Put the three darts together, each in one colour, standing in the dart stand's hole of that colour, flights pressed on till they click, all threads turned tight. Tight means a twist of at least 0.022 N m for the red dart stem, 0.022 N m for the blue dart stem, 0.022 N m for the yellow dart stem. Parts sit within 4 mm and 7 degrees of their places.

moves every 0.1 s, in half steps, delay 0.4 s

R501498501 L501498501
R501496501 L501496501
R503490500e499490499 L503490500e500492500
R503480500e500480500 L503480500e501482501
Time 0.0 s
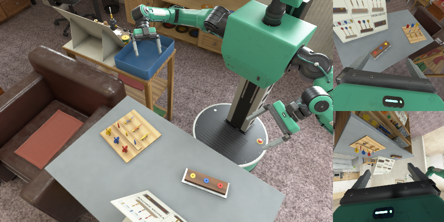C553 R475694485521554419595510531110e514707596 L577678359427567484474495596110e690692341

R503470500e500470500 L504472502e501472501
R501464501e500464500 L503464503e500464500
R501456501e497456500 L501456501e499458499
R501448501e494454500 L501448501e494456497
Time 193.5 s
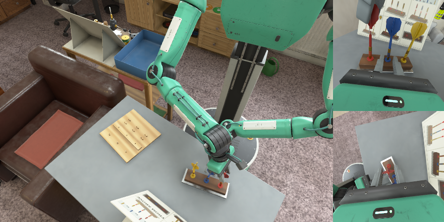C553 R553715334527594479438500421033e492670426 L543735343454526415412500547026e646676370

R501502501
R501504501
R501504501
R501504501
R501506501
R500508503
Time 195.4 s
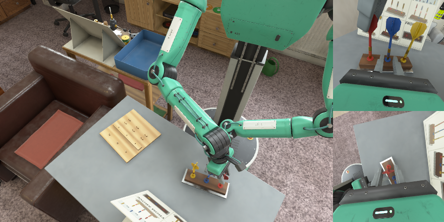C553 R554719333528594478438500421033e494671426 L543735343454526415412500547026e646676370

hold
R503496503501500499500
hold
R500500503
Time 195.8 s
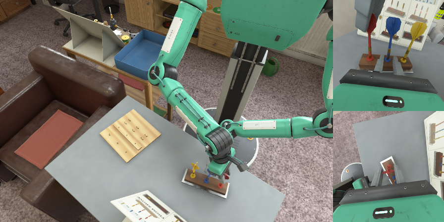C553 R555719334524595480438499421033e494670425 L542735343454526415412500547026e646676370

hold
R501502501499500501500
hold
R500500503499500501500
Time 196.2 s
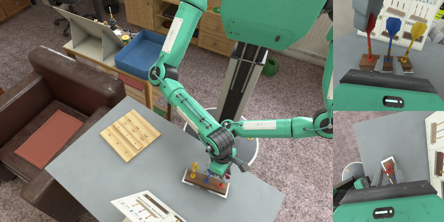C553 R555719334525595481438500421033e495670425 L543735343454526415412500547026e646676370

R500500503499500501515
hold
hold
hold
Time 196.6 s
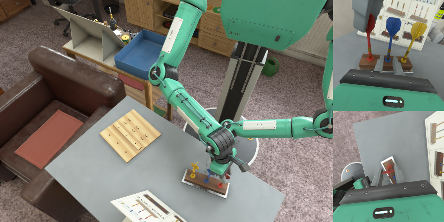C553 R555719334524595480438499421033e495670425 L543735343454526415412500547026e646676370

hold
hold
R500484503
R499466501
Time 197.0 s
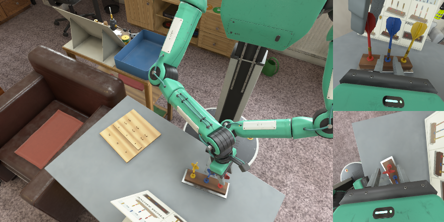C553 R555719334524595480438499421048e495670425 L543735343454526415412500547026e646676370

R488446505501498499500
R472438510503498500503
R447458517506500500500
R431492524508500499500
R446526519
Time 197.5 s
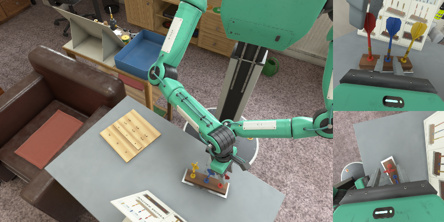C553 R555714334524595480438499421048e493669424 L543735343454526415412500547026e646676370

R474544509
R495544503
R501530501
R504514501
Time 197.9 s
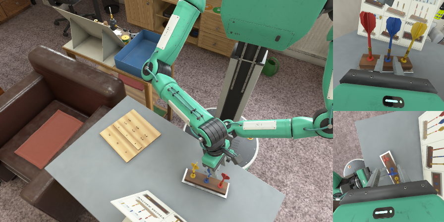C553 R543709337524596484439502421051e485667428 L543735343454526415412500547026e646676370

R500504503
hold
hold
hold
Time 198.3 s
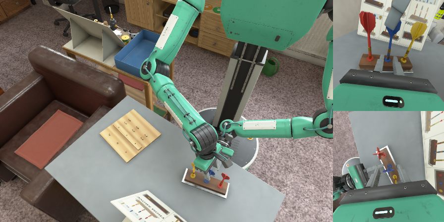C553 R542717338524596484439503421051e486669429 L543735343454526415412500547026e646676370

R501504501503498500500
R501508501
R501506501501500501500
hold
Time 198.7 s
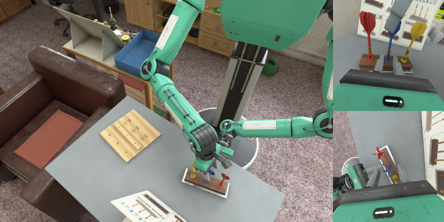C553 R541717338525596485439503421051e486669429 L542735343454526415412500547026e646676370

hold
R500498503500500500473
hold
hold
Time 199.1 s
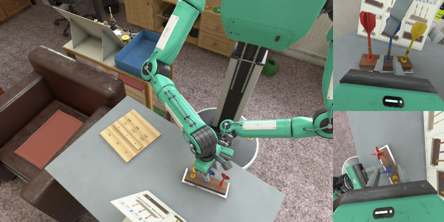C553 R541719338524596486440504420051e487669429 L542735343454526415412500547026e646676370

R501498501
hold
hold
R499496507497500497500
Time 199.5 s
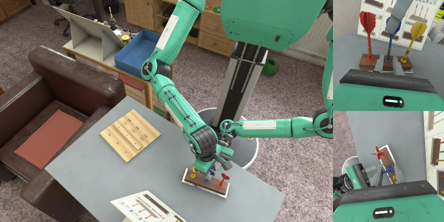C553 R541719338524596486440504420033e487669429 L542735343454526415412500547026e646676370

R498494511495500493500
hold
R499496504500500497500
hold
R501500501
hold
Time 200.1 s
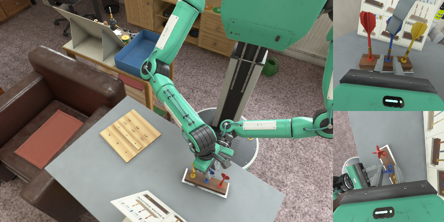C553 R541718339527595484440504420033e485670431 L542735343454526415412500547026e646676370

R501502501
hold
R500500503497500500500
hold
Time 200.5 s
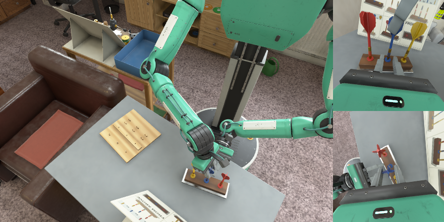C553 R541718339528595485440505420033e486670431 L543735343454526415412500547026e646676370

R500500503500500500515
R501500501500500500500
hold
hold
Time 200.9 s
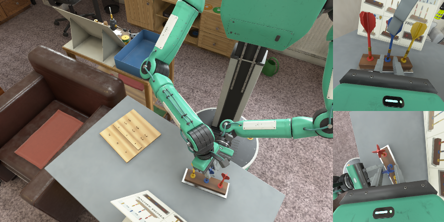C553 R541719339528595483440504420033e485670432 L543735343454526415412500547026e646676370

hold
hold
hold
R499496501499500499500
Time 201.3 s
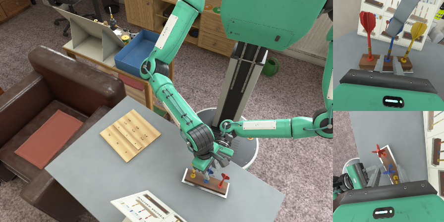C553 R541719339528595483440504420048e485670432 L542735343454526415412500547026e646676370

R497494500497500497500
hold
hold
R501498501501500499476
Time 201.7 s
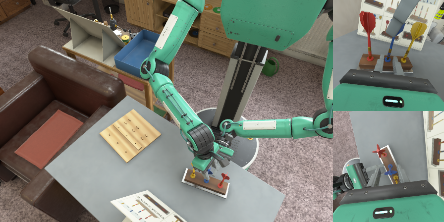C553 R541719339528594483440504420048e485670432 L542735343454526415412500547026e646676370

hold
hold
R501498501
hold
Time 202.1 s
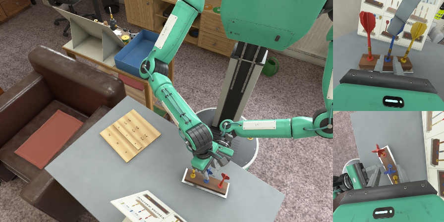C553 R540718339529594483440504420042e485670432 L542735343454526415412500547026e646676370

hold
R504496501503500503500
R507496501506500505500
R506496502
R503496503504500501500
hold
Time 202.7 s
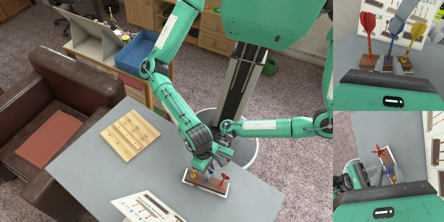C553 R540718339529594483440505420033e485670432 L542735343454526415412500547026e646676370

R501498501
R501502501
hold
R500500503497498500500
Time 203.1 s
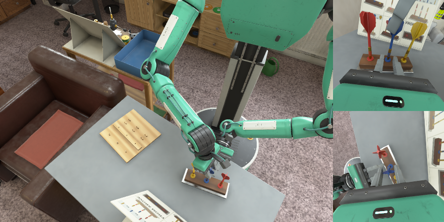C553 R541718339527595487439506421033e486669430 L542735343454526415412500547026e646676370

R500500503
hold
R501500501500502500515
hold
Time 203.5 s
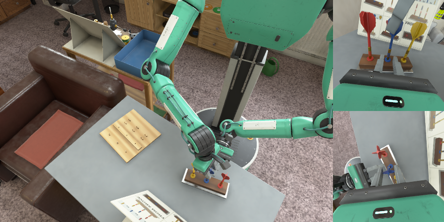C553 R541718339527595486440506420033e486669430 L543735343454526415412500547026e646676370

hold
hold
hold
hold
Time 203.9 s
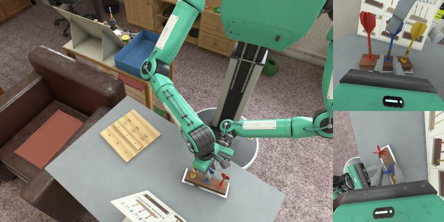C553 R541719339527595486440505421046e486669430 L543735343454526415412500547026e646676370

R500482503
R497464503
R486446507
R468442515499498499503
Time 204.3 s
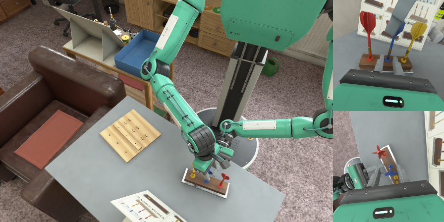C553 R541719339527595486440505421048e486669430 L542735343454526415412500547026e646676370

R440462522497498497500
R426492526497498497500
R445524520497498497500
R475544510
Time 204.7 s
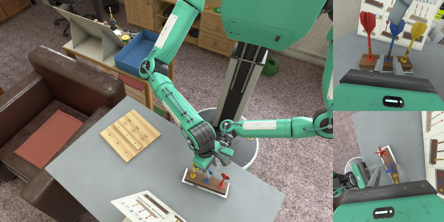C553 R539710339527595486440505420048e482667431 L543735343454526415412500547026e646676370

R496546504
R501532501
R501516501
hold
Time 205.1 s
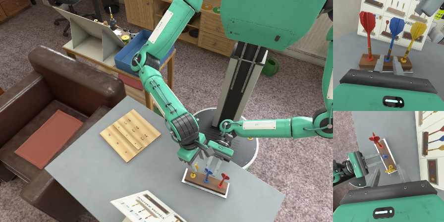C553 R526713344530594484441505419051e476667438 L542735343454526415412500547026e646676370

hold
hold
hold
R503504503
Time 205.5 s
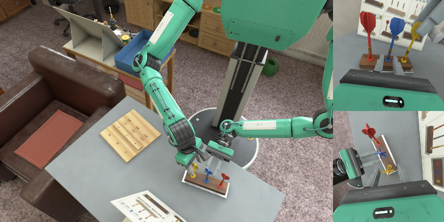C553 R526717344530594484441505419051e477668439 L543735343454526415412500547026e646676370

R503508503501500501500
R503506503
hold
hold
R501498501499500501473
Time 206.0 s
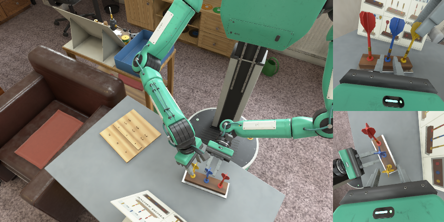C553 R526718344529594484441505419051e477669439 L542735343454526415412500547026e646676370

hold
hold
hold
hold
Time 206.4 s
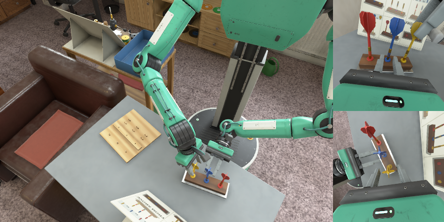C553 R527719344529595484441505419050e477669439 L542735343454526415412500547026e646676370

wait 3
R502496504
R503494508
hold
R503498503501500499500
hold
hold
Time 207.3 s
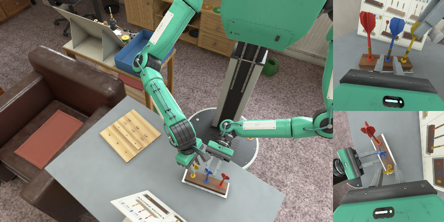C553 R527718344528595484441504419033e477669440 L542735343454526415412500547026e646676370

R501500501
hold
R501500501
R501500501497500500500
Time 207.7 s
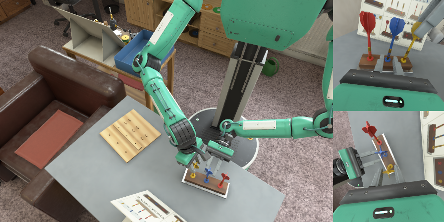C553 R527718345529594485441505419033e477669439 L542735343454526415412500547026e646676370

hold
R500500503499500501515
Re497494495
hold
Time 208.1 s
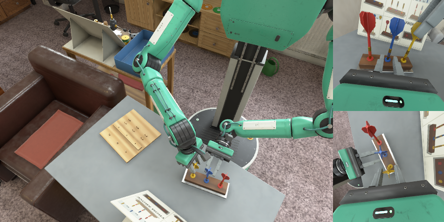C553 R527719344529594484441505419033e477669440 L542735343454526415412500547026e646676370

hold
hold
hold
R501482501
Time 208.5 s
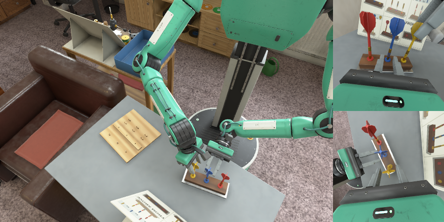C553 R527719345529594484441504419048e476668440 L542735343454526415412500547026e646676370

R504466501
R514448496501500499500
R528442490501500496503
R551460476500502494500
R565492469500504494500
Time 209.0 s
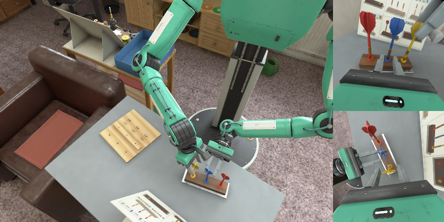C553 R527716344529594483441504419048e476667439 L542735343454526415412500547026e646676370

R551526478500502494500
R525544490
R506542500
R500528503
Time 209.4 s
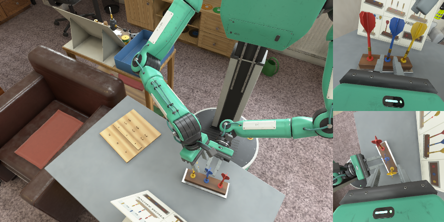C553 R534708341531594483440506420051e480667433 L542735343454526415412500547026e646676370

R500514503
hold
hold
hold
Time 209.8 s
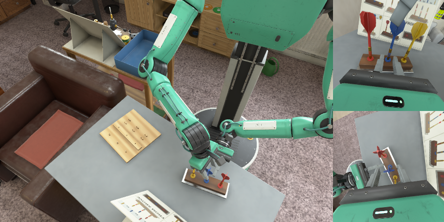C553 R539716338533593483440507420051e484669433 L542735343454526415412500547026e646676370

hold
R501504501501502501500
R504508501
R504506501503500500500
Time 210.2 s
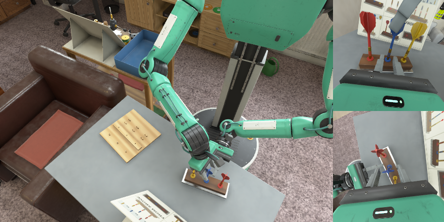C553 R539717338533593483440507420051e484669433 L542735343454526415412500547026e646676370

hold
hold
hold
R500498503499500501473
hold
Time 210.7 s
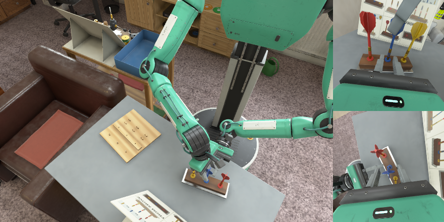C553 R540719338533593485439508421051e485670432 L543735343454526415412500547026e646676370

hold
hold
hold
hold
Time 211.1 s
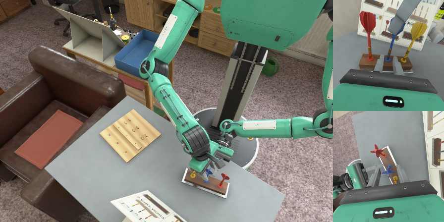C553 R540719338532593484439507421033e485670432 L542735343454526415412500547026e646676370

R507496504500500506500
R513494506501500511500
R512496505
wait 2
R500498503
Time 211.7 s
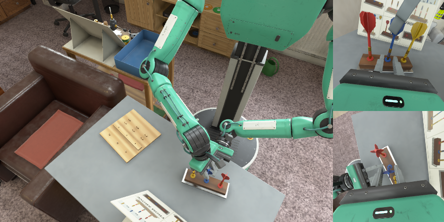C553 R541718339528595484439505421033e485669431 L542735343454526415412500547026e646676370

R500500503501500501500
R500502503
R501500501499500501500
R501500501497500500500
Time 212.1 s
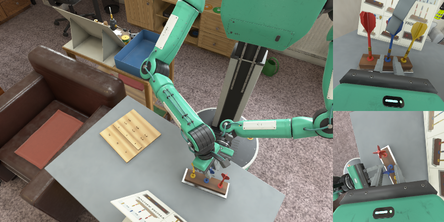C553 R541718339528595484439505421033e486669431 L542735343454526415412500547026e646676370

hold
R500500503500500500515
hold
hold
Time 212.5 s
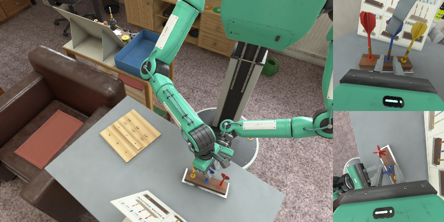C553 R541719339527595484439504421033e486669431 L543735343454526415412500547026e646676370

hold
hold
hold
R501484501 L506486511500500500512
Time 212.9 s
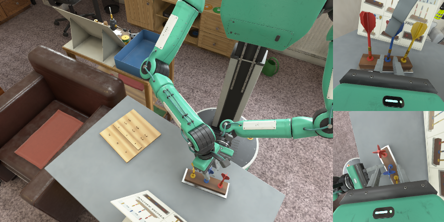C553 R541719339527595484439504421048e486670431 L542735343454526415412500547026e646676370

R501468501500500500504 L511472521500500500535
R499446507 L518454532
R501430520500500500531 L521444537500500500515
R500426548 L519452533
R499434574500498500530 L511468523
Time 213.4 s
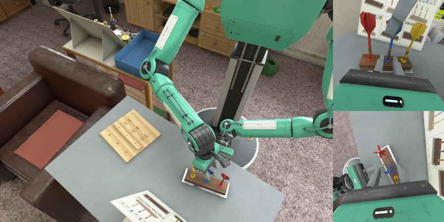C553 R541716339527595484439504421051e485669431 L544732345454526415412500547055e648675369

R498446578 L505484512e501496493
R498456568500500500508
R499470547
R502482528
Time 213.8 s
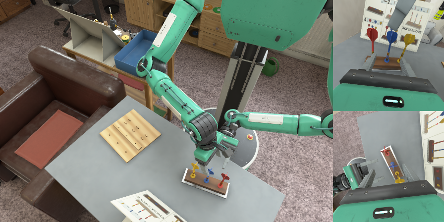C553 R541703346527595484439504421092e479667435 L547723351454526415412500547070e653674368

R504492514
hold
hold
hold
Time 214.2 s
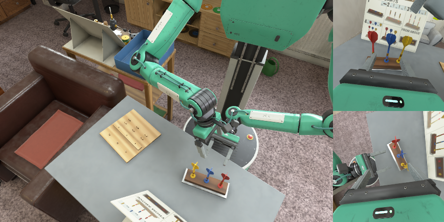C553 R540694359527595483439503421110e474666440 L547722352454526415412500547070e653674368

hold
hold
hold
hold
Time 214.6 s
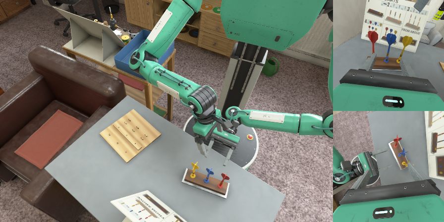C553 R541694359527595484439504421110e474666440 L547722352454526415412500547070e653674368

hold
hold
hold
hold
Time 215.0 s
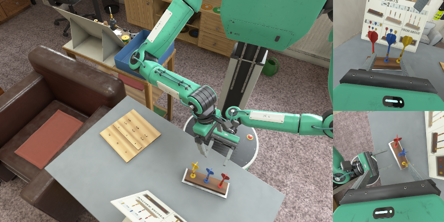C553 R541694359527595484439504421110e474666440 L547722352454526415412500547070e653674368

hold
hold
hold
hold
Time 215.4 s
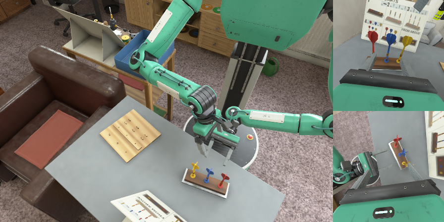C553 R541694359527595484439504421110e474666440 L547722352454526415412500547070e653674368

done
